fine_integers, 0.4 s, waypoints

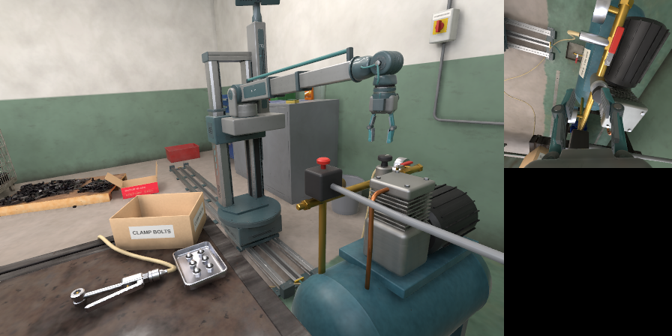R 913 56 190, 0 0 -100, 95 30 0, 44. Base. Camera 1453 -700 366, -85 44 -29, 47 88 -7
91319,5603,18953,18529,25352,-32,4390,0,0,0

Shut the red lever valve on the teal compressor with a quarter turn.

94724,15808,15319,21481,22900,-29,4391,0,0,0
